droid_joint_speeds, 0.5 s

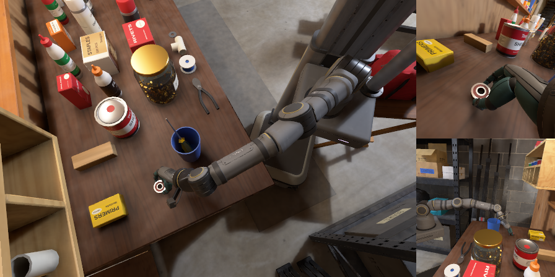R joints 22 77 -44 28 3 52 107, 582 -453 14, 45 -27 -85, -51 -86 0, 23, tips 13 14 104, 13 62 105, 5 37 59. Torso joints 503. Camera 620 -237 743, -32 -16 -93, -36 93 -4

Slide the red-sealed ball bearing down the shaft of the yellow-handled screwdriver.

[-0.07, -0.25, 0.00, 0.17, -0.01, 0.06, -0.12, 0.90, 0.000, 0.002, 0.000, 0.000, -0.002, 0.000, 0.000, 0.000, -0.006, 0.000]
